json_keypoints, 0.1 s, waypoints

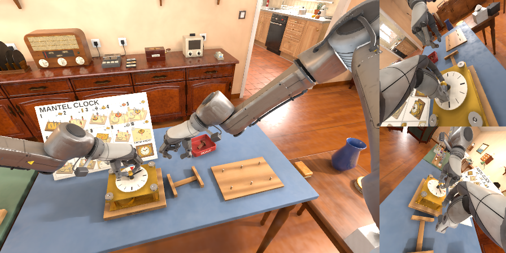R 579 -106 158, 3 8 -100, 26 96 9, 15, tips 16 29 122, 18 73 124, 7 47 80, -11 43 71. L 590 55 118, 2 -7 -100, -26 96 -7, 3, tips 17 -37 121, 19 -63 124, 7 -49 68, -11 -47 60. Base. Camera 140 -25 637, 76 -23 -61, -28 -96 0
{"right": {"points": [575.8, -115.7, 277.5, 574.5, -122.4, 156.4, 583.5, -89.1, 159.5], "thumb": [16.2, 29.0, 121.6], "index": [18.1, 72.9, 124.2], "middle": [6.6, 46.9, 79.8], "ring": [-10.7, 43.5, 71.4]}, "left": {"points": [587.9, 62.6, 237.4, 586.9, 65.9, 116.9, 592.9, 43.7, 118.4], "thumb": [17.5, -36.8, 121.2], "index": [18.9, -63.3, 123.6], "middle": [7.1, -48.9, 68.0], "ring": [-10.8, -46.9, 60.3]}, "base": [0.0, 0.0, 0.000]}

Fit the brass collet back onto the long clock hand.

{"right": {"points": [576.6, -116.3, 277.4, 574.9, -122.9, 156.4, 584.2, -89.4, 159.4], "thumb": [16.2, 28.4, 121.7], "index": [18.1, 72.8, 124.2], "middle": [6.6, 47.0, 80.0], "ring": [-10.5, 43.3, 71.0]}, "left": {"points": [588.0, 62.7, 236.5, 587.3, 65.1, 116.1, 592.8, 44.7, 117.5], "thumb": [17.3, -41.8, 120.7], "index": [19.3, -58.9, 121.6], "middle": [7.1, -48.0, 67.9], "ring": [-10.8, -47.0, 60.4]}, "base": [0.0, 0.1, 0.001]}
